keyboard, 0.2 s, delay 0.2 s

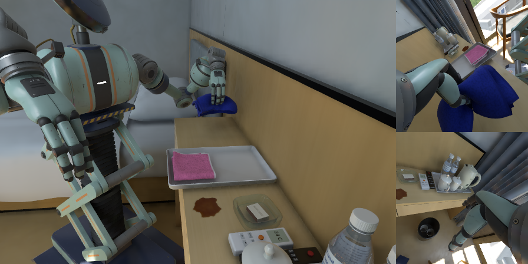R -218 221 366, 0 100 0, 79 0 -61, 96, tips 15 -12 123, 21 106 124, 4 106 125, -13 107 122. L 81 333 1027, 1 100 -8, -7 8 99, 17, tips 15 -15 124, 21 -46 124, 3 -48 126, -13 -49 122. Camera 489, 1 42 91, 100 -3 0

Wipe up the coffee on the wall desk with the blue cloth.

L> d2 s12 q1 x15
